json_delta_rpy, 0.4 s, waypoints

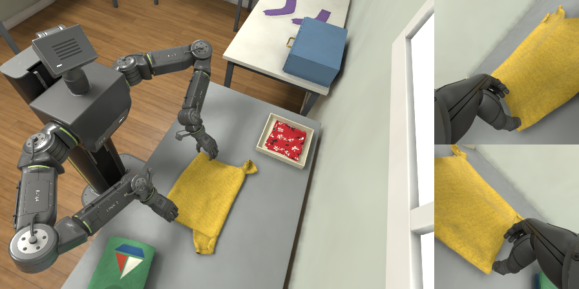R 449 -151 853, 0 0 -100, 100 3 0, 50, tips 12 8 105, 18 70 105, 3 71 106, -11 71 102, -23 73 92. L 469 136 853, 1 -1 -100, -99 14 -1, 51, tips 13 -8 104, 18 -71 105, 3 -71 105, -11 -71 102, -23 -72 92. Base. Camera 662 -378 1797, -15 52 -84, 90 42 10

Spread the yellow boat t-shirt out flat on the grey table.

{"right": {"position": {"x": -0.5, "y": 1.5, "z": -42.2}, "rotation": {"roll": -0.2, "pitch": 0.3, "yaw": 0.0}, "thumb": {"thumb_x": 0.0, "thumb_y": 0.5, "thumb_z": -0.3}, "index": {"index_x": 0.0, "index_y": 0.2, "index_z": 0.0}, "middle": {"middle_x": 0.0, "middle_y": 0.1, "middle_z": 0.0}, "ring": {"ring_x": 0.0, "ring_y": -0.2, "ring_z": 0.0}, "little": {"little_x": 0.0, "little_y": 0.1, "little_z": 0.0}}, "left": {"position": {"x": -0.8, "y": 0.8, "z": -40.3}, "rotation": {"roll": 0.0, "pitch": 0.2, "yaw": -0.1}, "grip": 0.62, "thumb": {"thumb_x": -0.2, "thumb_y": 0.3, "thumb_z": 0.0}, "index": {"index_x": 0.1, "index_y": -0.6, "index_z": 0.0}, "middle": {"middle_x": 0.0, "middle_y": 0.2, "middle_z": 0.0}, "ring": {"ring_x": 0.0, "ring_y": 0.2, "ring_z": 0.0}, "little": {"little_x": -0.1, "little_y": 0.0, "little_z": 0.0}}, "base": {"forward": 0.1, "left": 0.1, "turn_left": 0.0}}
